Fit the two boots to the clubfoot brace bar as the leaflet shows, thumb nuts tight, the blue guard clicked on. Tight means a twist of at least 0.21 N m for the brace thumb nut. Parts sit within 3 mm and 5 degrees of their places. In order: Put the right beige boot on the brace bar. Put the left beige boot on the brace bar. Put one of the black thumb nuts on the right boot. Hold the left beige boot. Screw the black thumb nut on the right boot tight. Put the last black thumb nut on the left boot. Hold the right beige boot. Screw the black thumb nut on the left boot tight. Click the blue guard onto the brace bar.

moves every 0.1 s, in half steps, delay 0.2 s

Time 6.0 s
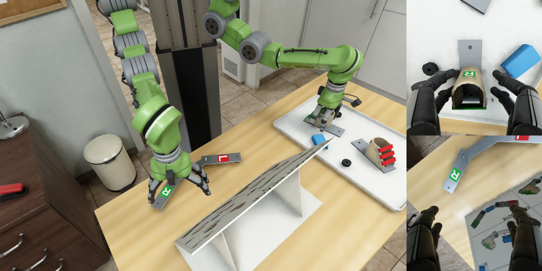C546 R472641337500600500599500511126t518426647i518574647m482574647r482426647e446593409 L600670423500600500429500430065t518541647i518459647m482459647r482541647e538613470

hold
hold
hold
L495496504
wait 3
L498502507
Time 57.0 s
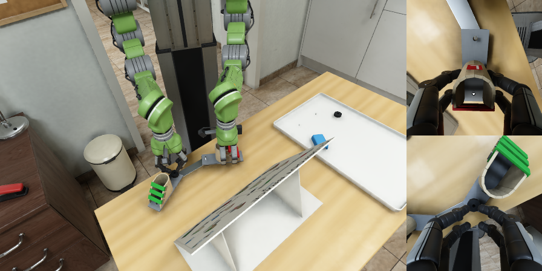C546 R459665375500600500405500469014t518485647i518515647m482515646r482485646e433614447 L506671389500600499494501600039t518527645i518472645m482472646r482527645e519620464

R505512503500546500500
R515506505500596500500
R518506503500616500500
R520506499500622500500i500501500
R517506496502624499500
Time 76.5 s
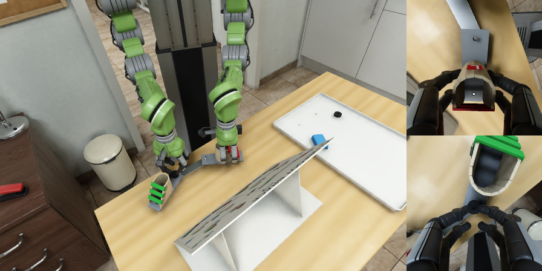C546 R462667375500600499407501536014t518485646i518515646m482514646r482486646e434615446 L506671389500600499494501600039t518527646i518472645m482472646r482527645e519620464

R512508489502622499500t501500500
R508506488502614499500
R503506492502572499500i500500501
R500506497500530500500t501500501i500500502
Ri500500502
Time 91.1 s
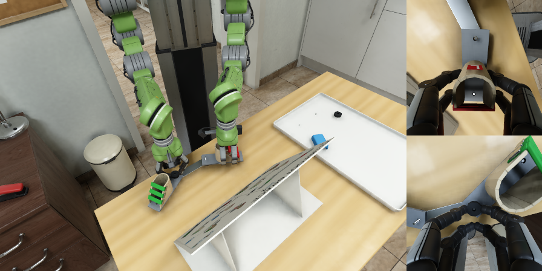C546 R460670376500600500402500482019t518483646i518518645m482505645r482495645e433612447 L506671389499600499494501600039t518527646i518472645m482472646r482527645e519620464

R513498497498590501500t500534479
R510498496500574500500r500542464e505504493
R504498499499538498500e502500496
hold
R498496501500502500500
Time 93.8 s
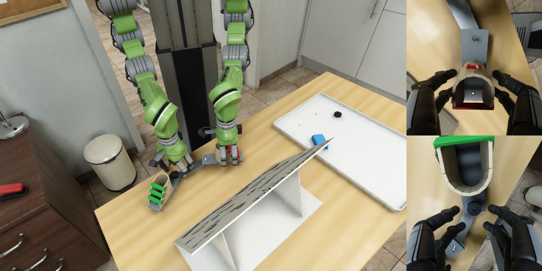C546 R463667374500600500415500553062t518461646i518539646m482532647r482468647e434613445 L506668389500600500494500600065t518541646i518459646m482459646r482541646e519619464

R477438459500496500500t500501500i500498500 L541440504500498500500
R461456428500490500500m500501500 L582468506502494499500
R459470419500490500500 L607488505502492499500
R465476430498492501500 L615496504500492500500
R474480451498494501500 L616500511500492500500
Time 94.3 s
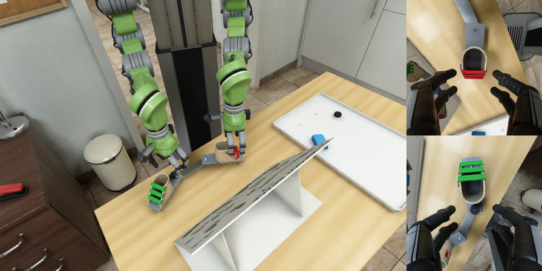C546 R457653363501600500413500549067t518459647i518542647m482540647r482459647e435604434 L518655390500600499492501600065t518541646i518459646m482459646r482541646e522613464

R481486469498496501500 L614500518502492499500
R490492485 L610498526500492497500
L610498532500492497500
R500498503 L609500540500492497500
L606500546500492497500
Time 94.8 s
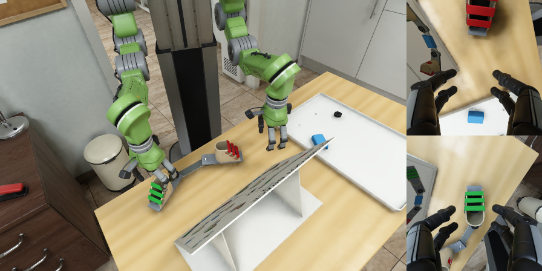C546 R452649353500600500411500546066t518459647i518541647m482541647r482459647e434600427 L549655393499600500484500599065t518541646i518459646m482459646r482541646e528613465

L601498552500492497500
L598498558500492497500
L596500565500492497500
L593500567502490499500
L592500569502492499500
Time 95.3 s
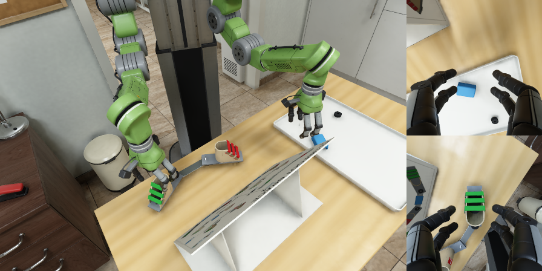C546 R452649353500600500411500546066t518459647i518541647m482541647r482459647e434600427 L577655406499600499477501597065t518541646i518459646m482459646r482541646e534614467

L592498569500492497500
L592498569500492497500
L590500567502492499500
L579510561502492499500
L566520551500494497500
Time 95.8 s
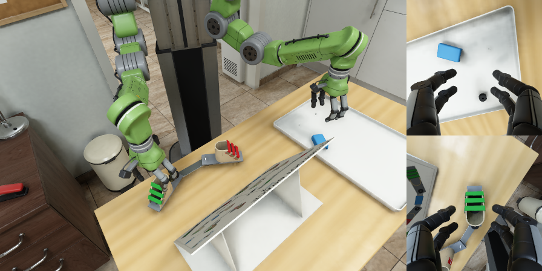C546 R452649353500600500411500546066t518459647i518541647m482541647r482459647e434600427 L602655424499600499469500595065t518541646i518459646m482459646r482541646e543613468

L543526534500496497500
L524528519
L511522509
L504516505
hold
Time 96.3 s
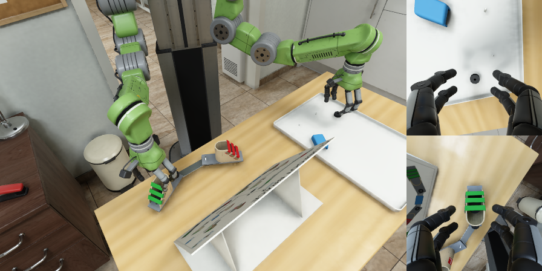C546 R452649353500600500411500546066t518459647i518541647m482541647r482459647e434600427 L615661434499600500466500594065t518541646i518459646m482459646r482541646e549616468

hold
hold
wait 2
R497500503
R497502503 L496498501
hold
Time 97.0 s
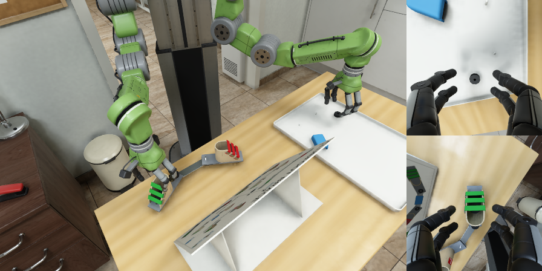C546 R452649353500600500411500546066t518459647i518541647m482541647r482459647e434600427 L616663434500600500466500594065t518541646i518459646m482459646r482541646e548617468

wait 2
L498500501t500495500i500505500m500505500r500495500
Lt500489500i500511500m500511500r500489500
Lt500496500i500506500m500506500r500494500
Lt500484497i500524495m500524495r500476495
Lt500498500i500502500m500502500r500498500
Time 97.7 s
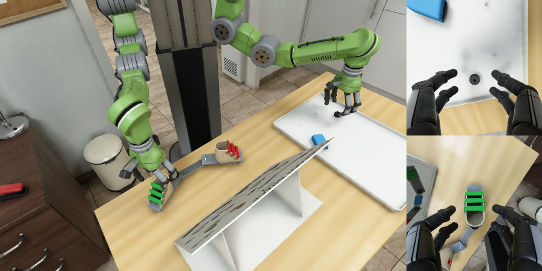C546 R452649353500600500411500546066t518459647i518541647m482541647r482459647e434600427 L615663434500600500466500594052t518534646i518465646m482465646r482535646e548617468

Li500501501m500501501r500499501
L498500501500496500500t500503502m500494502
L498510501500482500500t500500501r500502501
L499522498500470500500
L499530498500472500500
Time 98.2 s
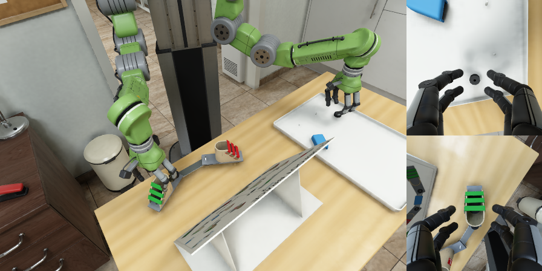C546 R452649353500600500411500546066t518459647i518541647m482541647r482459647e434600427 L615663434500600500463500593043t518530646i518471647m482471646r482529647e548617468

L498530501500482497500
L498526501500492497500
L497522500
L497516500e500512500
L497510503e500510500
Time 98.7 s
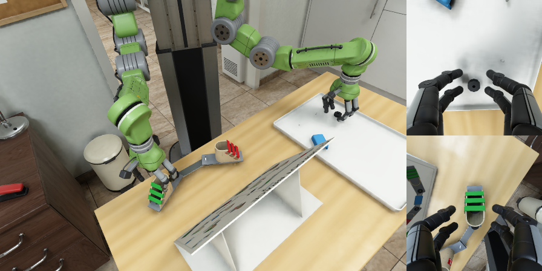C546 R452649353500600500411500546066t518459647i518541647m482541647r482459647e434600427 L616671434500600501447500585042t518529647i518471647m482471646r482529647e547620469

L497504503e502506499
L498500501e502500499
Le502500499
hold
Lm500510500r500491500
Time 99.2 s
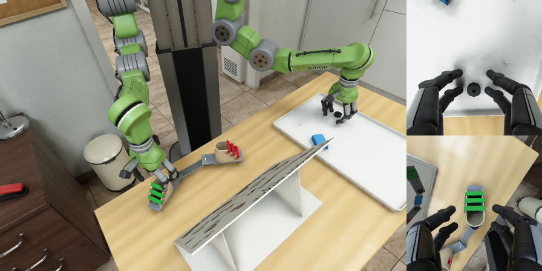C546 R452649353500600500411500546066t518459647i518541647m482541647r482459647e434601427 L616674434501600500447500585042t518529647i518471647m482471646r482529647e547621469

Lm500516497r500484497
Lm500520494r500480494
Lm500519493r500481493
Lm500519492r500481492
hold
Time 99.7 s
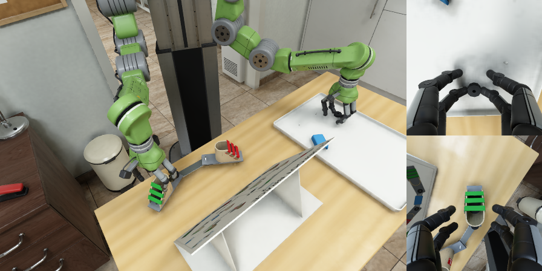C546 R452649353500600500411500546066t518459647i518541647m482541647r482459647e434601427 L616674434501600500447500585042t518529647i518471647m482481645r482519645e547621469

hold
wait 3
R497514503 L497480503
R494530502 L497460503
R494548502500500497500e497520503 L494440500498498501500
R496558501e498524504 L489424494e506470495
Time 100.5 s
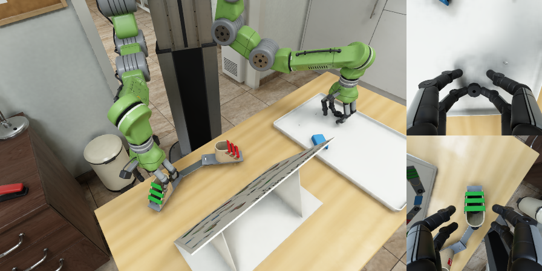C546 R452652353500600500411500546066t518459647i518541647m482541647r482459647e434603427 L616671434501600500447500585042t518529647i518471647m482482645r482519645e547620469

R497558503 L467422478500496500500
R498552504 L443432462501496502500
R498538501 L423454448501494502500
R498528501 L411478440501492502500
R498518501 L405494437500490503500
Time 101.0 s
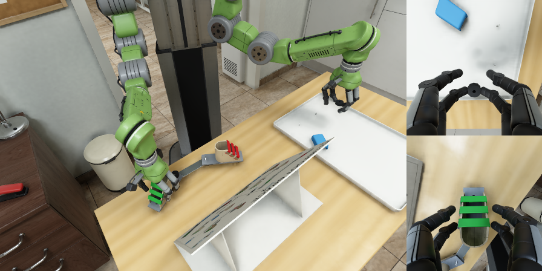C546 R451666353501600500411500546066t518459647i518541647m482541647r482459647e434608428 L607653427501600500445501583042t518529647i518471647m482482645r482519645e543611468

R498512501 L405498437498490501500
L405500437498492501500
L405500437500492503500e475502493
L404500438500490503500e480504489
L402500439498490501500e480500489
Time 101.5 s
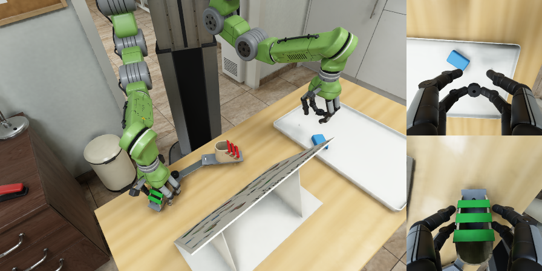C546 R451670353501600500411501546066t518459647i518541647m482541647r482459647e434610428 L582651410501600500438500579042t518529647i518471647m482482645r482519645e533609467

R498498501 L399498445498492501500e480500489
L394500452500492503500e480502489
L392500459500490503500e481498490
L390498466498490501500e481502490
L390500474498492501500e479502494
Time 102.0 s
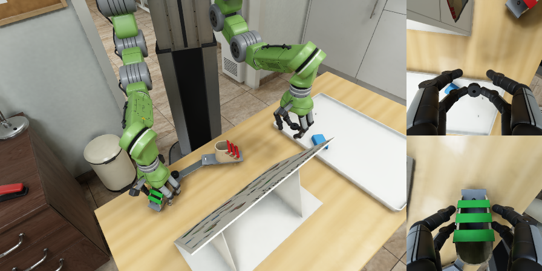C546 R451670353501600500411501546066t518459647i518541647m482541647r482459647e434610429 L555651395501600501432500573042t518529647i518471647m482482645r482519645e528609465

L387500479498492504500e479498494
Re500496497 L385498484498490504500e479504491
L386500488500490503500e480502489
L386500488501492502500e477496486
L386500488498492501500
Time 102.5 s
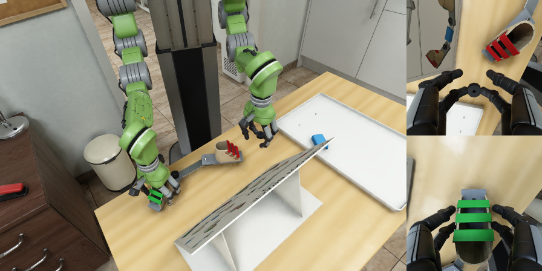C546 R451670353501600500411501546066t518459647i518541647m482541647r482459647e434610429 L526651389500600500426500567042t518529647i518471647m482482645r482519645e522610463

R500500503 L384500489498492501500
L389500488500490503500
L400502489500492503500
L417508493500494503500
L444516496
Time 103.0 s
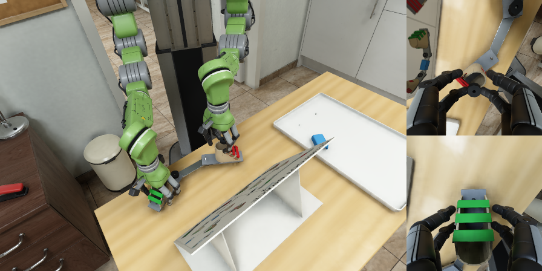C546 R451670353501600500411501546066t518459647i518541647m482541647r482459647e434610429 L496651385500600500420500561042t518529647i518471647m482482645r482519645e515606457

L469522498498498501500
L484520500498498501500
L493514501
hold
hold
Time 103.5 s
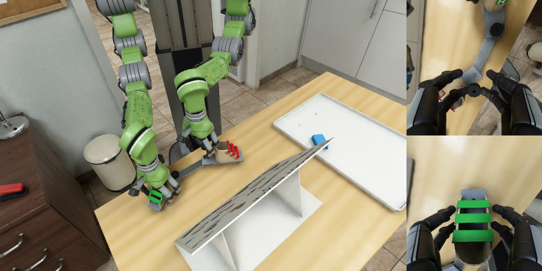C546 R451670353501600500411501546066t518459647i518541647m482541647r482459647e434610429 L485656384500600500419500558042t518529647i518471647m482482645r482519645e512608455

L501500502
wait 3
R501498502
L503500503
hold
hold
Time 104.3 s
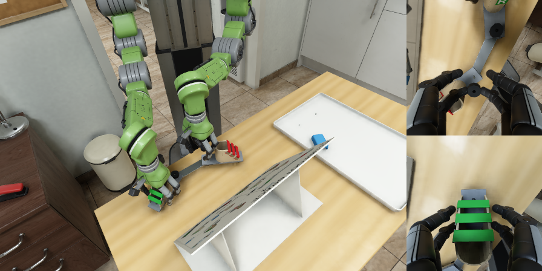C546 R451670353501600500411501546066t518459647i518541647m482541647r482459647e434610429 L485657384500600500419500558042t518529647i518471647m482482645r482519645e512608455

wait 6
L498512501
L497524500
L497526500
L497522500
L500520503
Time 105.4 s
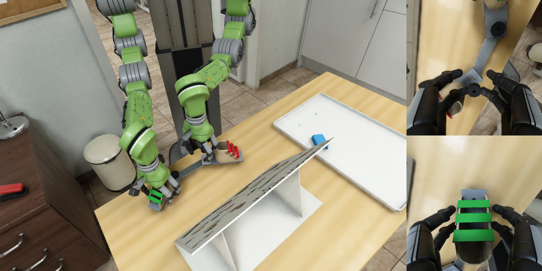C546 R451670353501600500411501546066t518459647i518541647m482541647r482459647e434610429 L484660384500600500419500558042t518529647i518471647m482482645r482519645e512610455

L500516503
L500512503
L500508503
L500508503
L501506502
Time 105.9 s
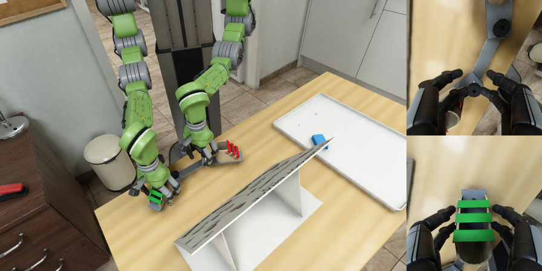C546 R451670353501600500411501546066t518459647i518541647m482541647r482459647e434610429 L484665384500600500419500558042t518529647i518471647m482482645r482519645e512612456

L501506502
L500508503
L500508503
L501508502
hold
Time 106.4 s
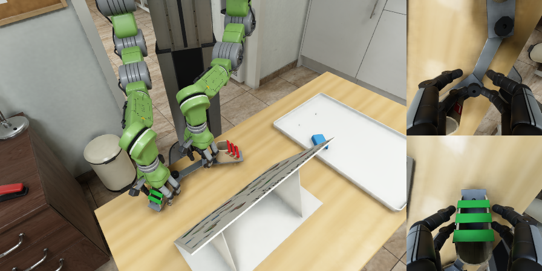C546 R451670353501600500411501546066t518459647i518541647m482541647r482459647e434610429 L484667384500600500419500558042t518529647i518471647m482482645r482518645e512613456

hold
hold
L500502503
L500504503500508500500
L494504508500550500500
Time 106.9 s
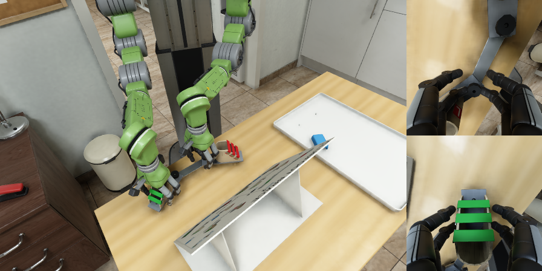C546 R451670353501600500411501546066t518459647i518541647m482541647r482459647e434610429 L484668384500600500419500558042t518529647i518471647m482482645r482519645e512613456

Re500498497 L489500512500594500500e497520503
L490500516500616500500
L495500518500620500500
L499500520500622500500
L501500520500622500500
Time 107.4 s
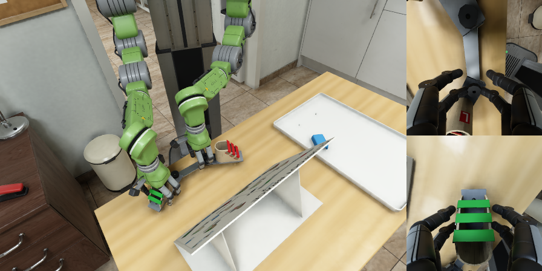C546 R451670353501600500411501546066t518459647i518541647m482541647r482459647e434609429 L482669386500600500475500597042t518529647i518471647m482482645r482518645e512617458

R501498502 L506500519500620500500
L509500516500612500500
L506500510500570500500
L503500503502526499500
hold
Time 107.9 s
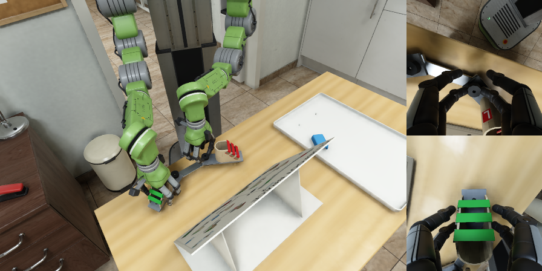C546 R451670353501600500411501546066t518459647i518541647m482541647r482459647e434609428 L484669391500600499572501569042t518529647i518471647m482482645r482518645e513622461

hold
Lm500496499r500503499
Lm500488499r500512499
Lm500489499r500511499
Lm500489500r500512500
